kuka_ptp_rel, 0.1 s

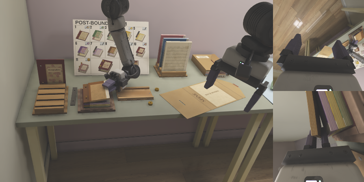R joints -2 31 -89 55 -77 -89 73, 190 -332 67, 97 -21 -13, -11 14 -98, 17. L joints 39 39 -52 110 55 -92 -139, 473 183 389, 9 -14 -99, -24 -96 12, 94. Torso joints 759. Base. Camera 1021 177 693, -77 -33 -54, -45 89 9

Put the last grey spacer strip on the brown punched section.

R: PTP_REL {A1 -0.48, A2 -0.50, A3 -0.05, A4 -0.04, A5 -0.18, A6 -0.55, A7 -0.33}
